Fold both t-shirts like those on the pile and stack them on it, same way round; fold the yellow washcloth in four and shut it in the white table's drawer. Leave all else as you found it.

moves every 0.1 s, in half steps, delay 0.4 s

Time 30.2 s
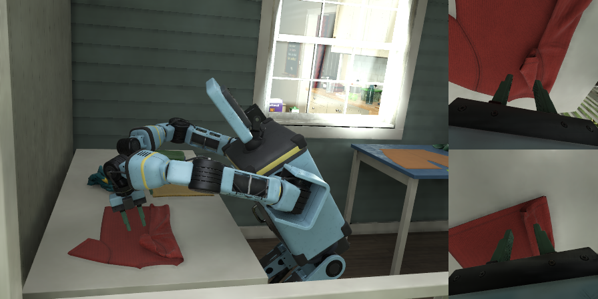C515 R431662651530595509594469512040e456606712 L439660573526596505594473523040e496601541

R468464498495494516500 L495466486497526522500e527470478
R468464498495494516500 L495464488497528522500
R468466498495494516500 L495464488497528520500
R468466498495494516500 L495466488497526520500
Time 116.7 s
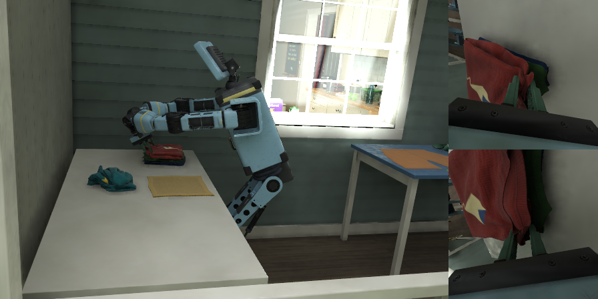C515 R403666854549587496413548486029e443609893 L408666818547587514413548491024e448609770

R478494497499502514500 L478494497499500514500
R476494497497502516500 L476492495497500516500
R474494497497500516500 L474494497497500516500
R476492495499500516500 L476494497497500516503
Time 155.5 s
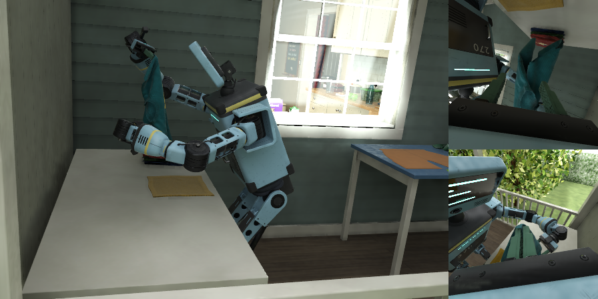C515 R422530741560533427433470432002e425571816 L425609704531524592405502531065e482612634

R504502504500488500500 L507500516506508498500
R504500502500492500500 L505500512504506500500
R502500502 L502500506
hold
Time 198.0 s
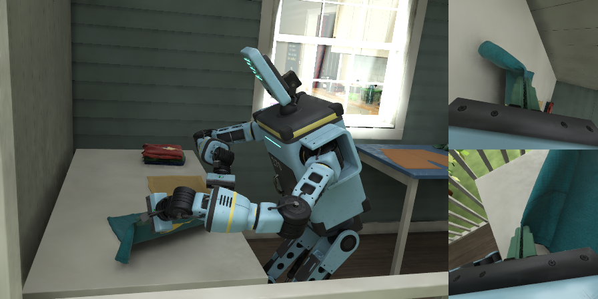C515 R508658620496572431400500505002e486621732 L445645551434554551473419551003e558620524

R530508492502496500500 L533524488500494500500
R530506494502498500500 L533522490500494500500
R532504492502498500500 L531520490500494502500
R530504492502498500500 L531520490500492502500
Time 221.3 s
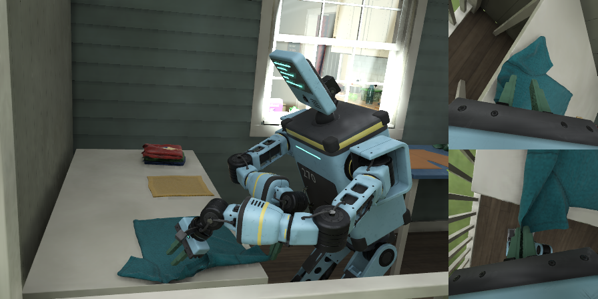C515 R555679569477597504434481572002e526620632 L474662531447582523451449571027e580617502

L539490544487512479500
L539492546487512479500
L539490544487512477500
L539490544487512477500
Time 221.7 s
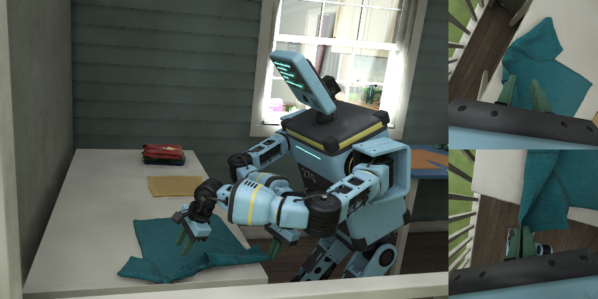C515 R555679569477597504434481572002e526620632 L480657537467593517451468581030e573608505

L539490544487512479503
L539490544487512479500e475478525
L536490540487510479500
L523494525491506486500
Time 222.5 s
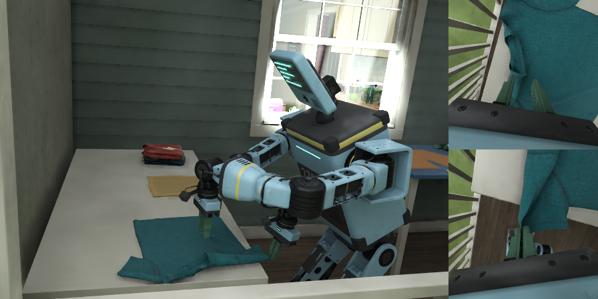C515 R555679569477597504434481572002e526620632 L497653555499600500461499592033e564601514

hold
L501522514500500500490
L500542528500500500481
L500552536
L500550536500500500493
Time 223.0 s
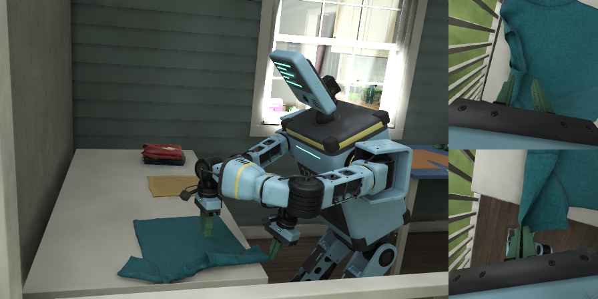C515 R555679569477597504434481572002e526620632 L497653556500600500461500592033e563600515

L502548532
L502544528
L501540520
L501536512500500500495
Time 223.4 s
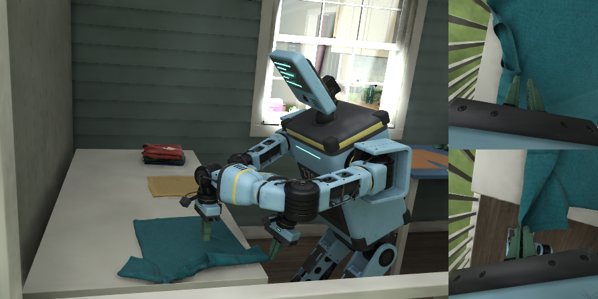C515 R555679569477597504434481572002e526620632 L497661561500600500461500592007e562604517

L502532506
L502528502
L502524498e502506498
L506522494e506504494
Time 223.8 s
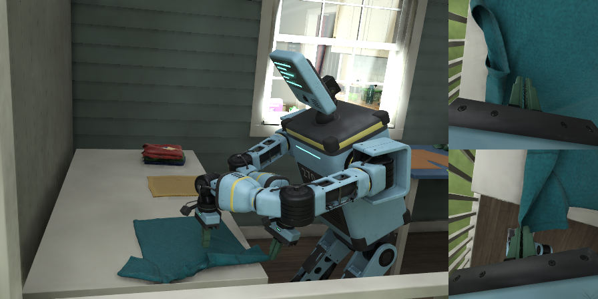C515 R555679569477597504434481572002e526620632 L498671567500600500461500592000e560610521

L507516484
L509508477
L512506473
L514500469
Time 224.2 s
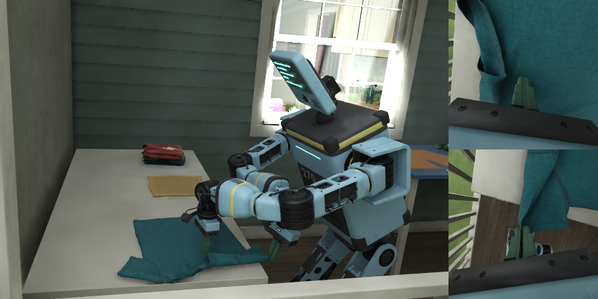C515 R555679569477597504434481572002e526620632 L498677567500600500461500592000e560612522

L514498467
L514498467
L514500469
L514498469
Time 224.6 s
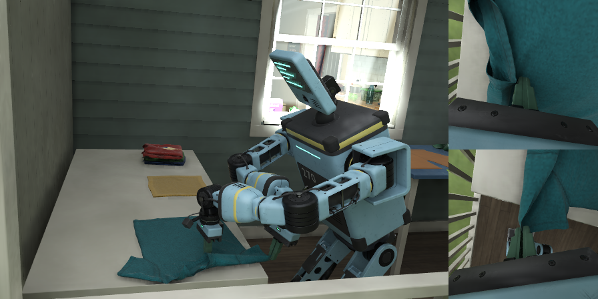C515 R555679569477597504434481572002e526620632 L500679562500600500461500592000e563613518

L512498467
L512498467
L514498467
L514498469
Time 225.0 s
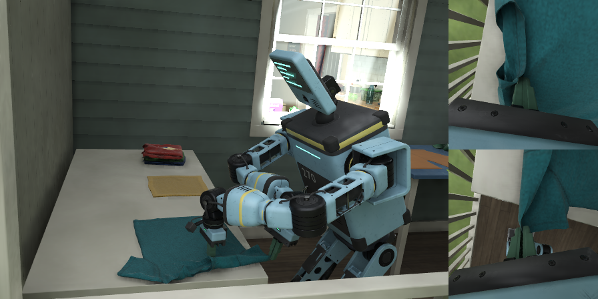C515 R555679569477597504434481572002e526620632 L503678555500600500461500592000e567613513

L514498469
L514498467e519490479
L512496469
L510490471
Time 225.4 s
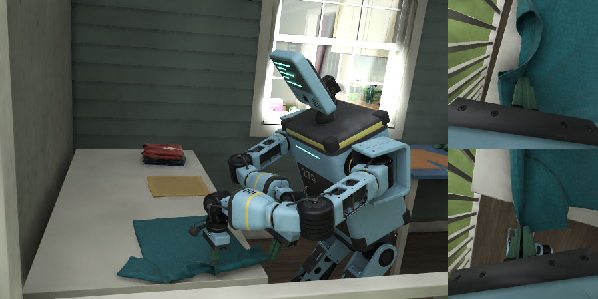C515 R555679569477597504434481572002e526620632 L506678548500600500461500592000e571613508

L509484475
L507478480
L503470486
L496464492
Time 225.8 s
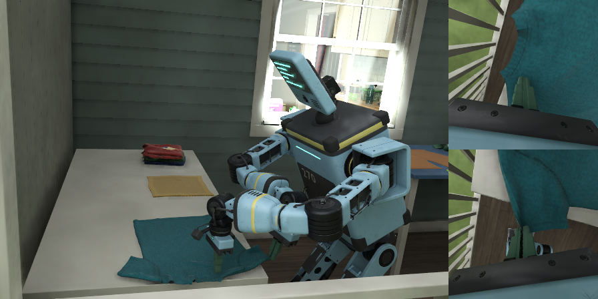C515 R555679569477597504434481572002e526620632 L509677541500600500461500592000e575611504

L486458505
L479454517
L471450526
L468448528
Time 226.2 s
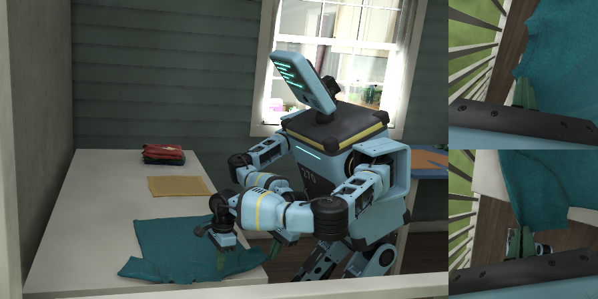C515 R555679569477597504434481572002e526620632 L510672537500600500461500592000e578609501

L466446530
L468450530e470470528
L481470519
L494490506
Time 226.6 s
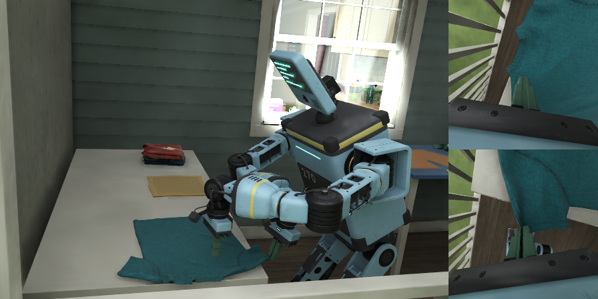C515 R555679569477597504434481572002e526620632 L505661541500600500461500592000e574605503

hold
hold
R500500500500500500522 L498502492500488500500
R500496500500500500524 L495504486500474500510
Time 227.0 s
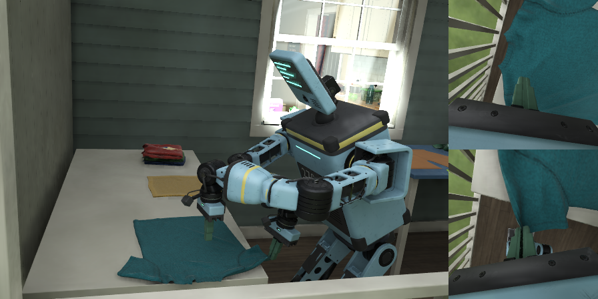C515 R555679569477597504434481572002e526620632 L500653546500600500461500592000e568600509

R500478502 L495504482500470500507
R498458504500500500507 L497504482500470502506
R492450508 L497502482500470502500
R485454513500498500500 L497504484500470500505
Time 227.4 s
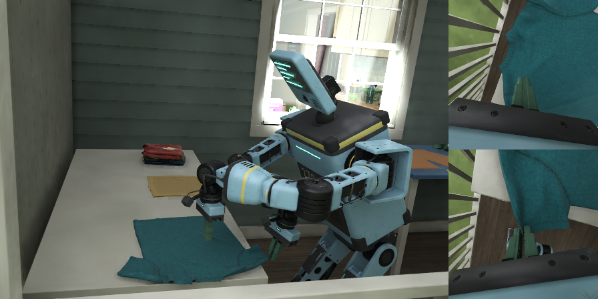C515 R555679569477597504434481572014e526620632 L499653545500600500456500590000e568600509

R475460521500490494500 L495504484500470500500
R464464530499480486500 L495504484500470500500
R454466537499476484500 L495502484500470500500
R448470541499474484503 L497504484500470500504
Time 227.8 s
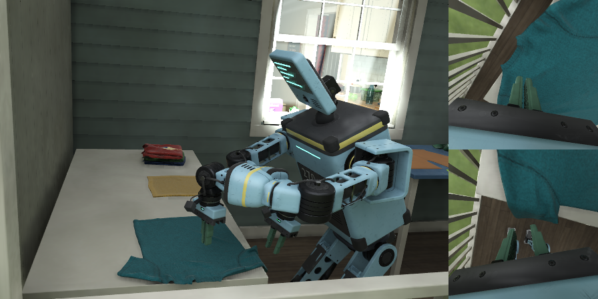C515 R554670571477597504434481572028e525617633 L499654541500600500437500577009e569601508

R446474541499474484500 L497504482500470500500e500496498
R444478539499474484500e464486570 L495504482500470500500
R442484535499474490500e471484562 L495502484500470500500
R438490532500472496500 L497504484500470500504
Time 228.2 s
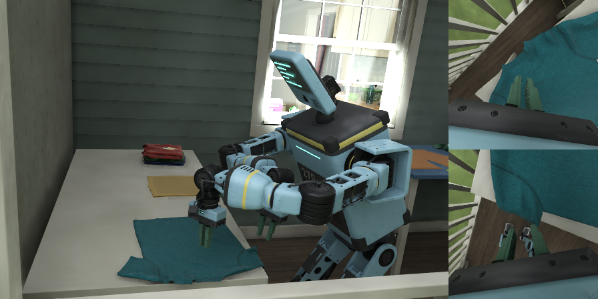C515 R546662577486599501422488562029e517614642 L497655538500600500421500561013e569601508

R435494528502468498500 L497502482500470500500
R435498526502468500500 L497504484500470500500
R435500526502468500500 L497504484500470500500
R433502526500468498500 L495504482500470500504
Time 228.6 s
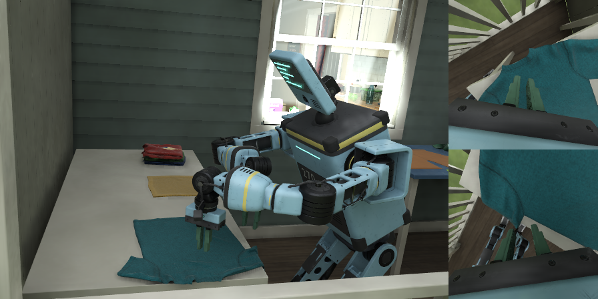C515 R533658586495600498411497545031e509611657 L497655534500600501409500542017e570601507

R433500524500468498500 L495502482498470500500
R433500526502468500500 L495502484498470500500
R435500526502468500500 L497504484500470500500
R435502526502470500500 L497504484500470500504
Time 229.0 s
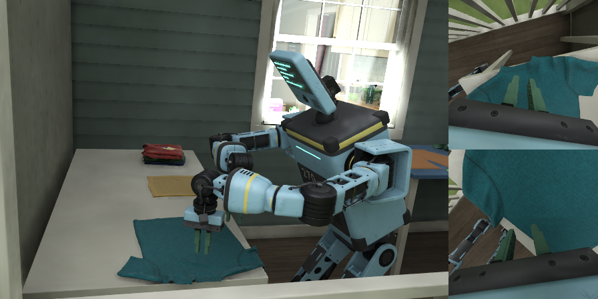C515 R519658591497600498403497523031e506609667 L496656530500600501402500520021e570602507

R433500524500468500500 L497504482500470500500
R433500526500468500500e495486522 L495502482500470500500
R435500526502468500500e497486518 L495504482500470500500e500494500
R435500526502468498500e499490514 L495502484500470500505
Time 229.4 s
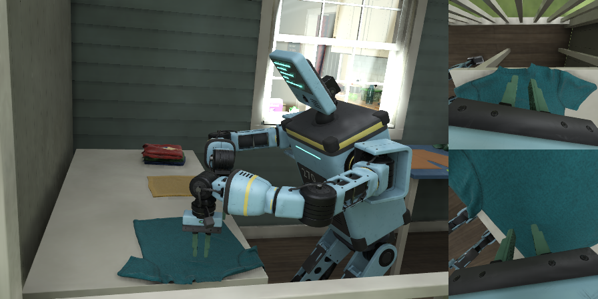C515 R505658597498600499400498499031e505608674 L495657527500600500400500497025e570602507

R433500524500468498500e499492510 L497502484500470500500
R439500524500472500500 L497504484500472500500
R463500514500482500500 L497504490498482500500
hold
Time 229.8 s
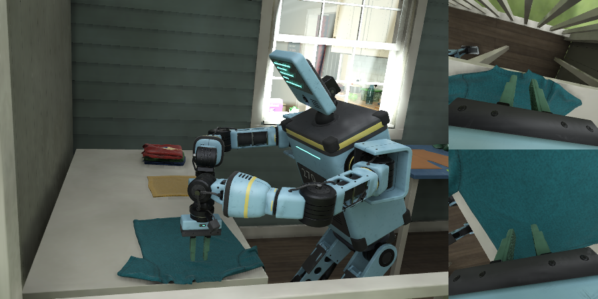C515 R491658603499600500403499476031e504606679 L494658523500600500403500475030e570603507

R500500500
hold
B501500500
B507497498
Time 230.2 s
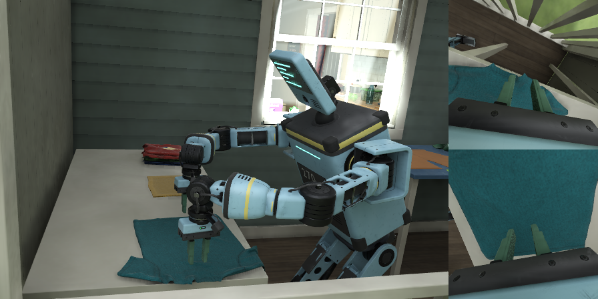C515 R480658607501600499408500460031e504604681 L493658520500600500409500459030e570602507

B519492494
B532487490
B543482487
B551478485
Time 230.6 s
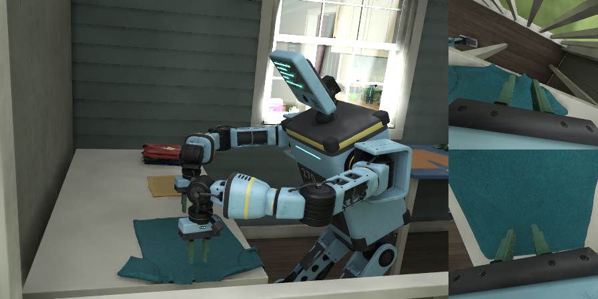C515 R480658607500600499408500460031e504604681 L493658520500600500409500459030e570602507

L498500500 B555476484
B556476484
B552478485
R502500500 B545481487
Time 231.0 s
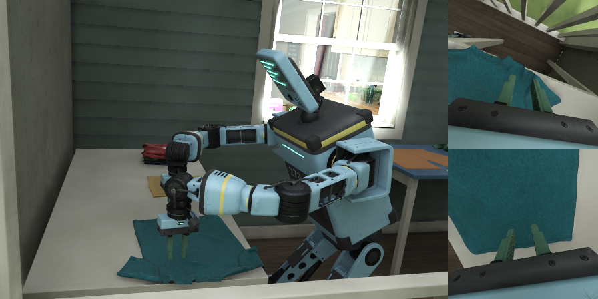C515 R464658612500600500407500463031e492604684 L474658525500600500407500462030e553602509

B535485490
B522491493
B510496497
L506498498502500502500
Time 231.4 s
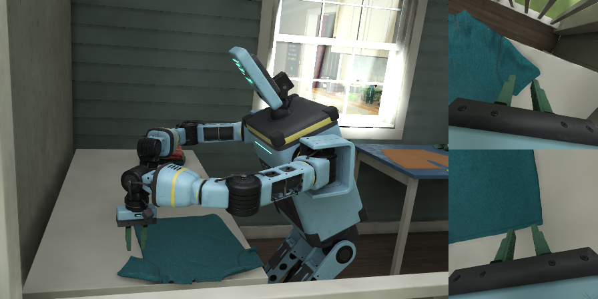C515 R437658621501600499406500467031e469604692 L443658534500600500406500466030e522602515

hold
hold
L498500502
hold
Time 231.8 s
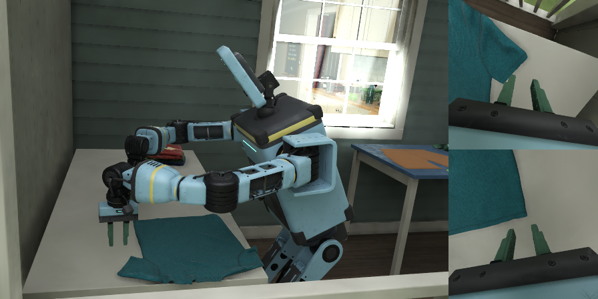C515 R428658625501600499405500469031e458604697 L432658538500600500405500468030e507602518

hold
hold
R498522496 L504522492
R496544492 L505544484
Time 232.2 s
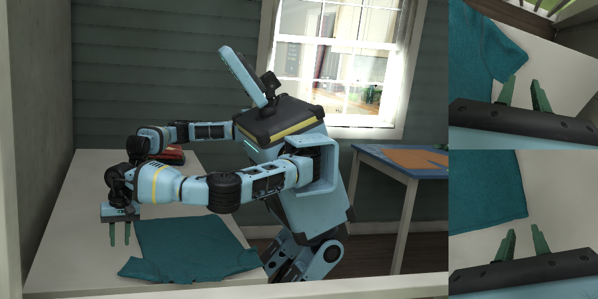C515 R429658625500600499405500469031e459604696 L433658538500600500405500468030e508602517

R495556490 L505556480
R493552490 L505552480
R498550492 L505550484
R498546492 L505546486
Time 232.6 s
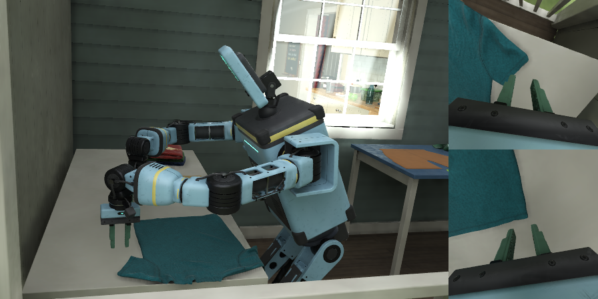C515 R429661624501600499405500469031e459605696 L434661537500600500405500468030e509603517

R498540494 L503540490
R498534496 L502534492
R498528500502500502500 L500530498
R500524500502500502494 L500524500498500498496
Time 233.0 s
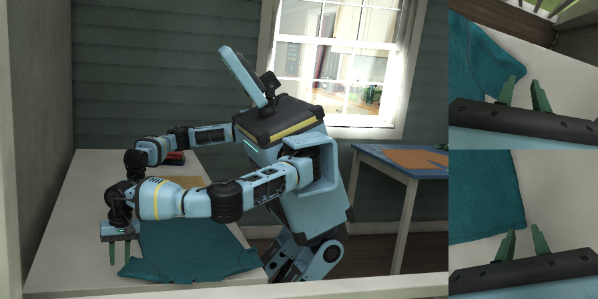C515 R428672622501600500405500469031e460611693 L434672533500600501405500468030e510609516

R504516500500500500500 L502514502
R504506502500500500489 L506506502500500500494
R504504504 L508506502
R504504504500500500493 L506506502500500500493
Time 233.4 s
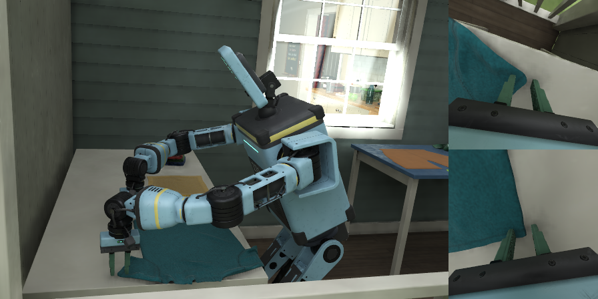C515 R427679622500600500405500468031e461615691 L435679531500600500405500468030e510613517

R506504504 L506504502
R506504504500500500497 L506504502500500500496
R506504504 L508506502
R506504504500500500497 L508506502500500500497
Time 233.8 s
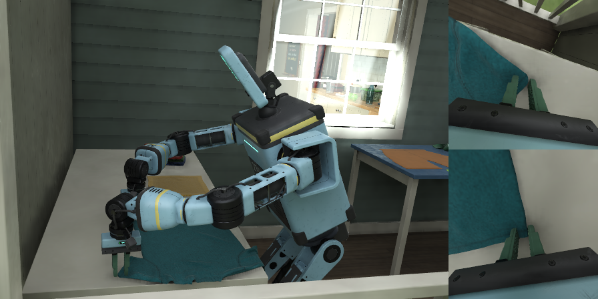C515 R428680622500600500405500468013e461616691 L436680532500600500405500468014e511613517

R508504504e498496504 L508504504
L508506502500500498504
R504504502
hold
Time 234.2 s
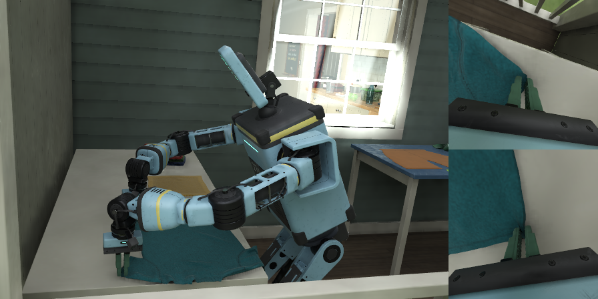C515 R429680622500600500405500468004e461616692 L437680532500600500405500468003e512613516

L502504500500500500497
hold
hold
hold
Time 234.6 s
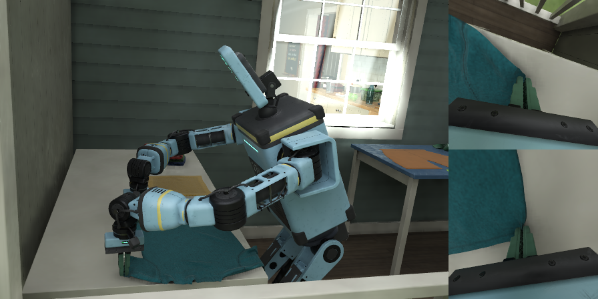C515 R430680623499600500405499468003e461615693 L438680533500600500405500468003e512613515

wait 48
R500496502 L502496500
R500486502 L502486500e500486494
R500478500 L500478500
R502476500 L500476500
R500484500
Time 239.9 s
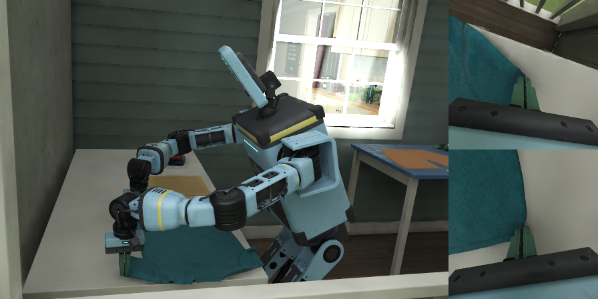C515 R430680623499600500405499468003e461615693 L438680533500600500405500468002e513613515

L500496500
hold
hold
hold
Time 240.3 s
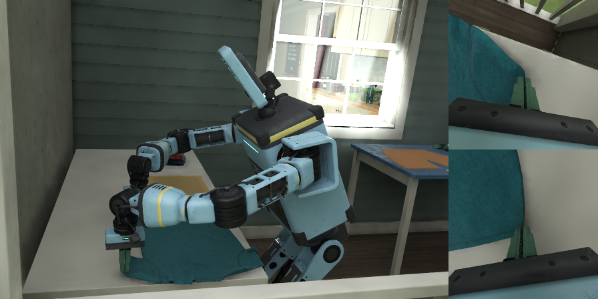C515 R430676623500600500405500468003e460614694 L438676533500600500405500468002e513611514

R494500502 L494500502
R486502503 L486500503500500502500
R478502505 L478502505498500504500
R472502508500500502500 L472502508498500504500
R466500508498500504500 L466502508498500504500
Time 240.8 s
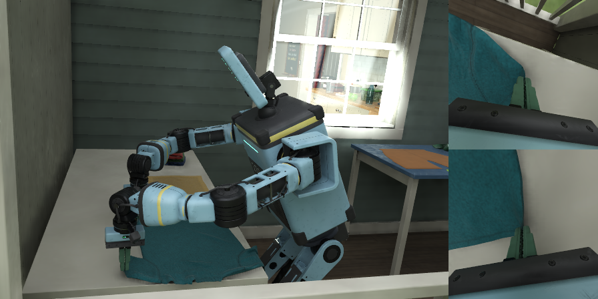C515 R430675623500600500405500468003e460613694 L438676533500600500405500468002e513610513

R462500508 L463500510498500506500
R461502510498500504500 L459502510498500506500
R459502510 L457502511498500506500
R457502513500500504500 L457502511498500508500
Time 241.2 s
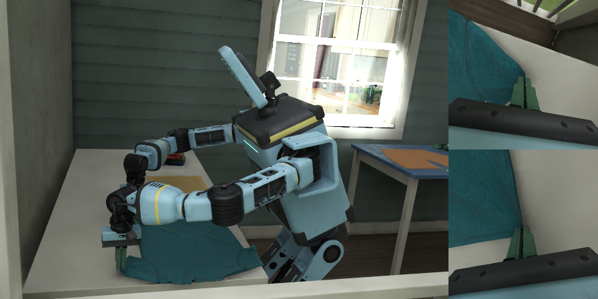C515 R426676624499600500405499468003e460613693 L434676534498600499405498468002e510611517

R457502511 L459500510498500508500
R461502510498500504500 L460500508498500506500
R463502510 L461500510498500506500
R465502510 L465502510498500506500
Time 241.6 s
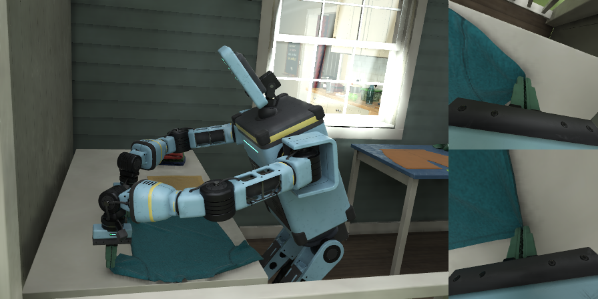C515 R418676626497600499405497468003e460613692 L426676536495600499405494468002e504611524

R470500506500500502500 L468502508498500504500
R476500505500500504500 L476502503498500504500
R482500505 L482500505
hold
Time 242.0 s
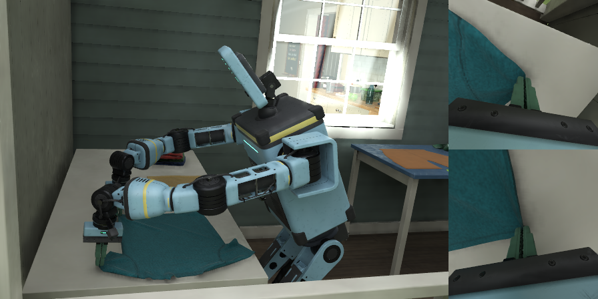C515 R409676629495600498405495468003e460613690 L417676538490599498406490468002e499611534

hold
hold
hold
hold
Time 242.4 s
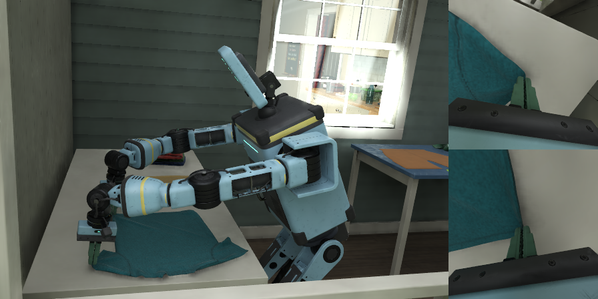C515 R404676630493600498405493468003e460612687 L411676540487599497406487469002e495610543

hold
R502498502498500502500e499492510 L508490504498500504500
R506494504498500504500 L516482505498500506500
R510490503498500506500 L526474506498498506500
R512490503496500508500 L531472510498498506500
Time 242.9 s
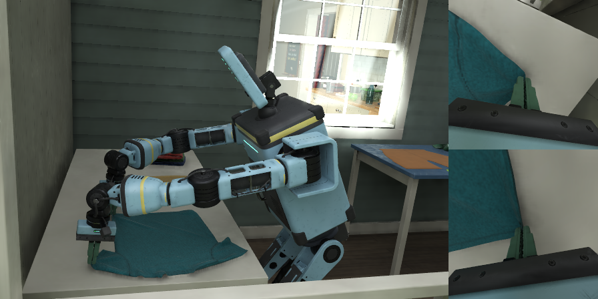C515 R403676630493600498405493468003e460612687 L411676540487599497406486469002e495610544

R514488505497500510500 L531466512496500508500e532482436
R514486507497500510500 L535466512496502508500
R516486505497500510500 L537466514496500508500
R516486505497500510500 L539464514499500510500
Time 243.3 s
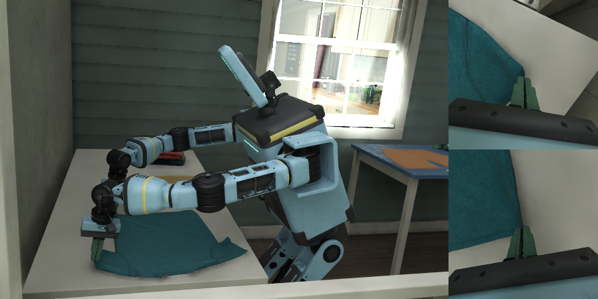C515 R405675630490600497406490468003e460611690 L414673541484599495407483468002e500610533

R516490507497500510500 L541466516497500510500
R518490507497500510500 L543466516497500510500
R518490507497500512500 L543468516497500510500
R520490507495500512500 L545472515497500510500
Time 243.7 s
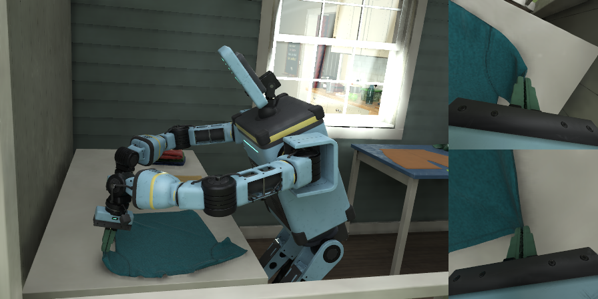C515 R408672632483598495407482469003e460610699 L422666543477597493408476469002e507606520

R520490507495500512500 L547476517497500512500
R520492507495500512500 L547480517497500512500e530488472
R521494509497500514500 L547484517495500512500
R521496509497500514500 L547490517495500512500
